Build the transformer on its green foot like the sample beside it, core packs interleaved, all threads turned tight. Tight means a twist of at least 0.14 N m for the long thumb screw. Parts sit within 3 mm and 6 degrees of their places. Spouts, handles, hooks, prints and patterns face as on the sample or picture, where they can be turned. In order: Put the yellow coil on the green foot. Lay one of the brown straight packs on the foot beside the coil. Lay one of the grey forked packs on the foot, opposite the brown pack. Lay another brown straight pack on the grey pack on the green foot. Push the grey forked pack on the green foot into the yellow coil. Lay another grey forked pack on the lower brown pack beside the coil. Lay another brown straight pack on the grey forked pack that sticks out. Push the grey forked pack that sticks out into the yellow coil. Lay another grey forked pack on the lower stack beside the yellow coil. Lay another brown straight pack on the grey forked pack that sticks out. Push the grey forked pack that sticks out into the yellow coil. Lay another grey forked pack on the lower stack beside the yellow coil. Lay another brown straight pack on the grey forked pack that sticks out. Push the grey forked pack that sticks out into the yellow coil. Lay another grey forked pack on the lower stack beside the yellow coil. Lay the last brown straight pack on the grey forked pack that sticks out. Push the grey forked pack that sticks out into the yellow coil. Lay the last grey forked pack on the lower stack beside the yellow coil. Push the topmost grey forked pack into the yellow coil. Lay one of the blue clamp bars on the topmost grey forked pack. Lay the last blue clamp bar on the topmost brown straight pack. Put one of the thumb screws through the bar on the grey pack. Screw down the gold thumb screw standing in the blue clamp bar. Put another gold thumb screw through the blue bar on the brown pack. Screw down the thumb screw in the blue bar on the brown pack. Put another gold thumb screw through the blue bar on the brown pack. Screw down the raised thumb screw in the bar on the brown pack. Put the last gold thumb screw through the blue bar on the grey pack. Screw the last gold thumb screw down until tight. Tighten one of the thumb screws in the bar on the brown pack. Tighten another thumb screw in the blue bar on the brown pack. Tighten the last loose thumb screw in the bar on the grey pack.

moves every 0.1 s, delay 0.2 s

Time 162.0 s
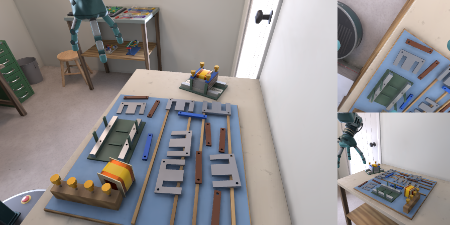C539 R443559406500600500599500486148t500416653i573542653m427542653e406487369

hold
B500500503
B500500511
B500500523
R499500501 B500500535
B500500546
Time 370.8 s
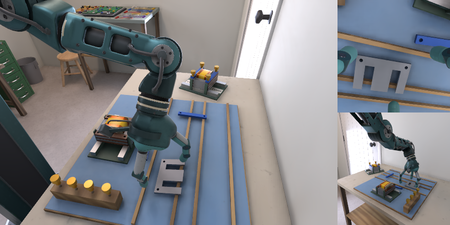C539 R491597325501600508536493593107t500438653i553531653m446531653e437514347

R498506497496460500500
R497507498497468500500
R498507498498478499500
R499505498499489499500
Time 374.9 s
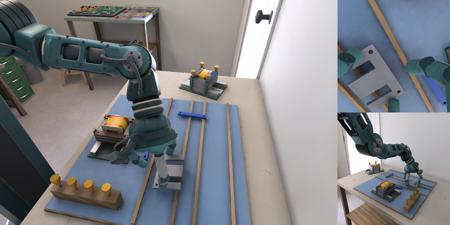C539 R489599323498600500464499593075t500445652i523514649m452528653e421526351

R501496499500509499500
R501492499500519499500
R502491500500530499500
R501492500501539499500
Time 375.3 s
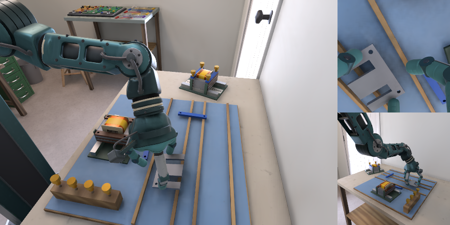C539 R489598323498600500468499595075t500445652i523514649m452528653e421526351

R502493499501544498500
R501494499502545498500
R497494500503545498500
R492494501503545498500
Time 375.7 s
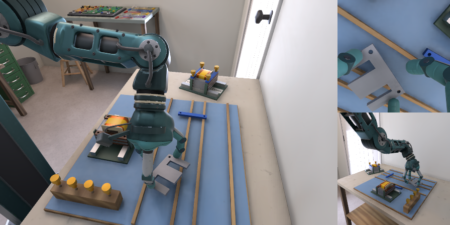C539 R490595323500600501519498598075t500445652i523514649m452528653e430520349

R490495502504545497500
R491496502504545497500
R495496501505545497500
R498495499505545497500
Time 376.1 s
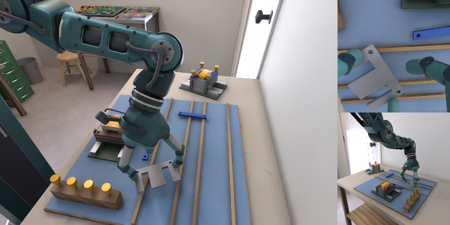C539 R488594323505600504568494573075t500445652i523514649m452528653e436514346

R501496498505545497500
R504496497505545496500
R505496497506545496500
R504496497506545496500
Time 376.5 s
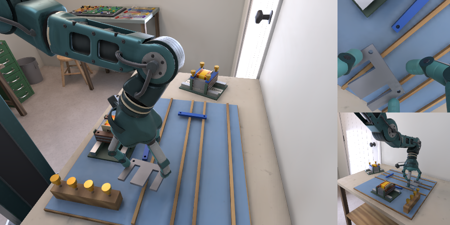C539 R487592323513599505599486508075t500445652i523514649m452528653e436512340

R500497499506545496500
R495497501506545497500
R492497502506545497500
R491496501505545497500
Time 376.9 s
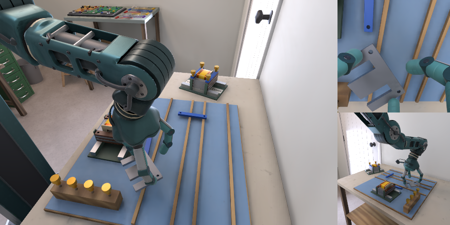C539 R488591322521598502586483453075t500445652i523514649m452528653e431516336

R489497502505545498500
R487497503505545499500
R484497504505545500500
R482496504504545501500i501500500m525484495
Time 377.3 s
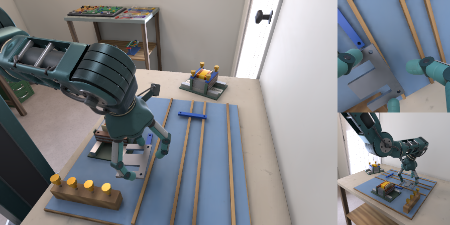C539 R486589323524597495540485409075t500445652i523514649m452528653e418526338

R479496504504546502500m525484495
R476496505503546503500m525484495
R472497505502545504500m525484495
R469497506501545503500m525484495
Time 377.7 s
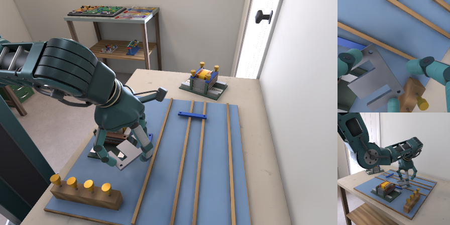C539 R478588324516598486469492405075t500445652i524514649m452528653e404533345

R463499506500544502500m525484495
R459501507499541501500m525484495
R464505506499530500500m525484495
R474508504499517500500m525484495
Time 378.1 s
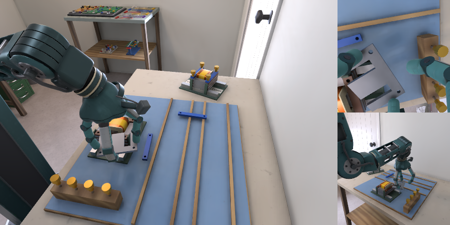C539 R467587326504598483423492437075t500445652i524514649m452528653e389538353

R487507502500507500500m525484495
Rm525484495
Rm525484495
R500500500500500501500m525484495
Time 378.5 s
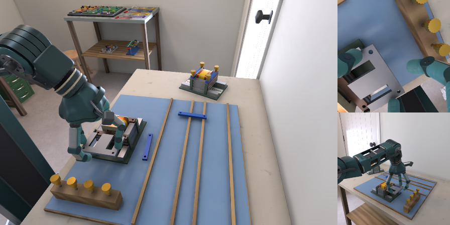C539 R453590328497598481405491470075t500445652i524514649m452528653e377539358

Rm525484495
Rm525484495
Rm525484495
R500501501500502500500m525484495
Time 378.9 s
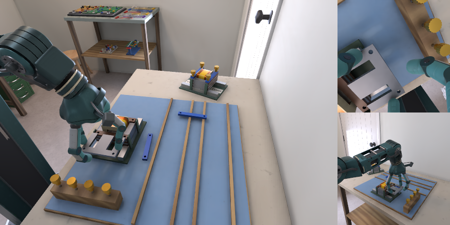C539 R453590328496598481405490470075t500445652i524514649m452528653e378539358

R500502502500504500500m525483495
R499502505m525483495
R500501506m525483495
R499501504m525483495
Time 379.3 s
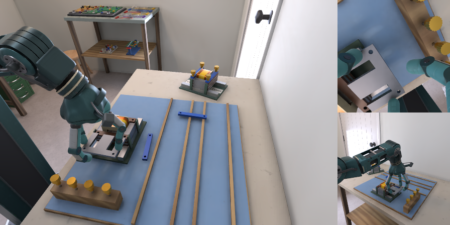C539 R453591328495598481404490473075t500445652i524514649m452528653e377539358

R499500502m525483495
R500499502500498500500m525483495
R502499503500496500500m525483495
R503500505m525483495
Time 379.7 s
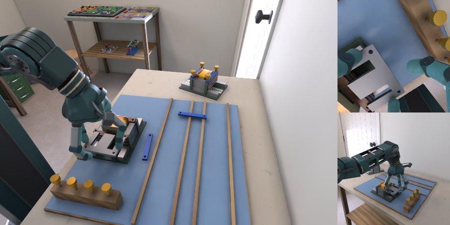C539 R453591330495598481404490473075t500445652i524514649m452528653e377539358

R502499507m525483495
R502499507m525483495
R501499506m525483495
R501499505m525483495
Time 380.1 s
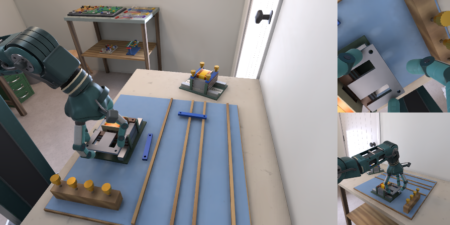C539 R454591332496598481405490470075t500445652i524514649m452528653e377539358

R501499505m525483495
R501499503501500500500m525483495
Rm525483495
Rm525483495
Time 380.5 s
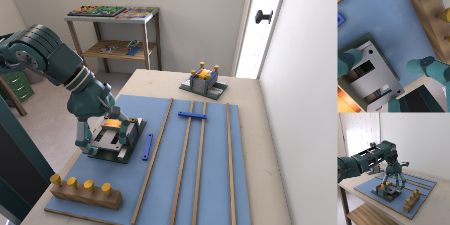C539 R454591334496598481405490470075t500445652i524514649m452528653e377539358

Rm525483495
R500500501m525483495
R501500505m525483495
R502499509m525483495
R503499510m525483495
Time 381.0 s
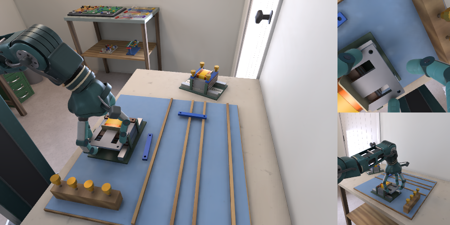C539 R455591334496598481405490470075t500445652i524514649m452528653e377539358

R502499509m525483495
R501500505m525483495
Rm525483495
Rm525483495
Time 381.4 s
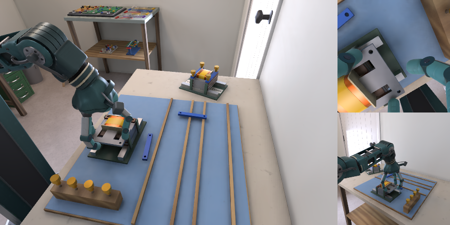C539 R456591338496598481405490470075t500445652i524514649m452528653e377539358

Rm525483495
Rm525483495
Rm525483495
Rt500516498m519487497
Rt500505500m506496500
Rt500499500i500500501m499500500
Rt500498500i501501502m499501500
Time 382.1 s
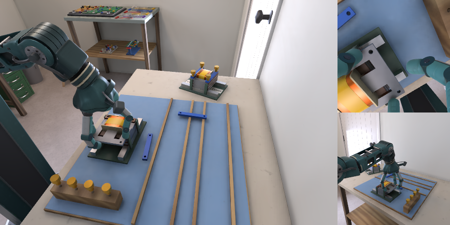C539 R456591339496598481405490470075t500445652i524514649m452528653e377539358

Rt500497500i502501502m498501500
Rt500496500i505503502m497502500
Rt500492500i512507502m494504500
Rt500491500i521512502m493504500
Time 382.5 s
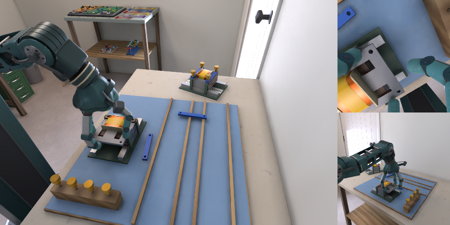C539 R456591339496598481405490470077t500444652i525515651m451528653e377539358

Rt500491499i520511501m492505499
Rt500499500i515509500m492505499
Rt500504500m491505499
Rm491505499
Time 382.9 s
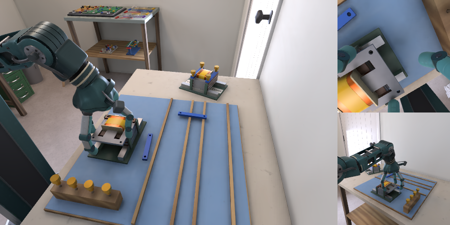C539 R456591338496598481405491470094t500437653i540523653m450529653e377539358

Ri502501500m490506499
Ri502501500
Rm489506499
Rm488507499
Rm488507498
Rt500497500i503502500m485509498
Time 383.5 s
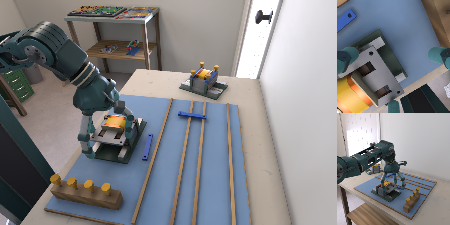C539 R456591338496598481405491470103t500440652i552530653m448530653e377539358

R497496500506500499500t500492500i508504500m479512496
R496490498513500498500m477513496
R498488497521501496500m491505498
R500491500528501494500m507496502
R503497507532501493500m513493503
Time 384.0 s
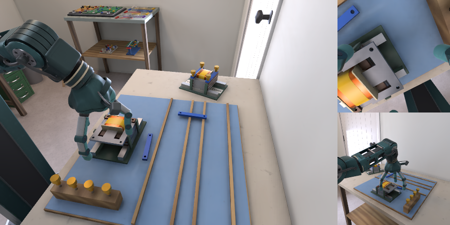C539 R455588338498600493405496469128t500433652i558534653m428542650e377539358

R505501516531500493500
R506503524522500495500m506497501
R506504529512500497500
R505503525505500499500
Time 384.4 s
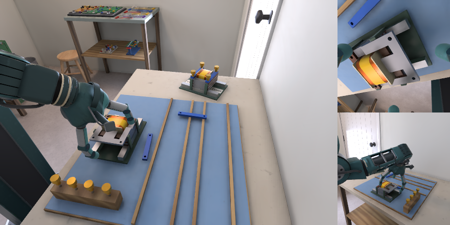C539 R457587343508593535405518473121t500432652i559534653m439535653e381538356

R503501518
R503500512
R503500511
R502500511
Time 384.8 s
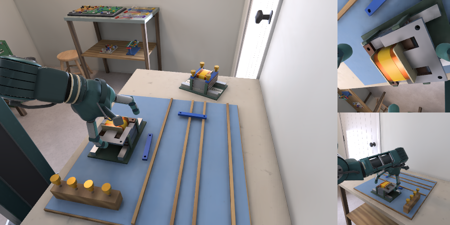C539 R459588353509591541406521475120t500432652i560534653m440534653e380538357

R502500510
R502500509i499499500
R502500506
R501500503
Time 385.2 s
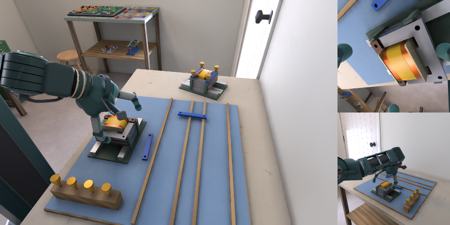C539 R460588356509591541406521475120t500432652i560535653m440534653e379539357

hold
hold
R498492494t500504500m504498500
R497482488498500500500i499500500
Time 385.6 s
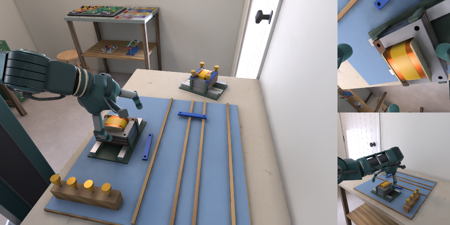C539 R460588358509591541406521475120t500432652i560534652m440534653e378539358

R502471489494501501500t500504500i501500500m504498500
R510468495490501503500m503498500
R529480505488500503500t500502500
R546497514487500503500m502499500
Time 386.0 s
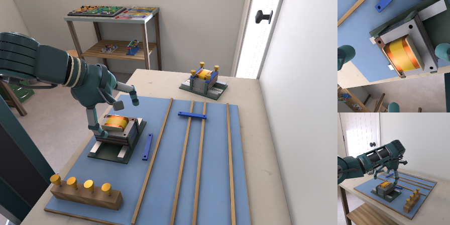C539 R460580354509593536405519475114t500436652i559534652m444532653e379538357

R556508520487500503500i495497500m504498500
R558510521488501503500t500506501i488493501m511494500
R557512520488501502500t500501500i496498500m500500499
R555513519488501502500t500501500i497498500m501499500
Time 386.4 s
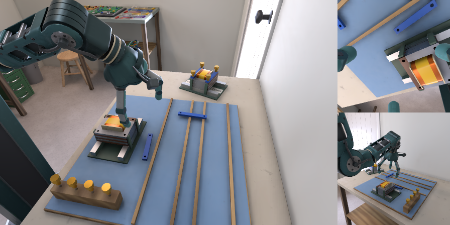C539 R476578358505598521405510472112t500437652i559534653m447531653e393537355

R552514518488501502500t500498500i502501500m494503500
R549513517489501502500i501500500
R542513514490500501500t500499500
R535511511492500501500
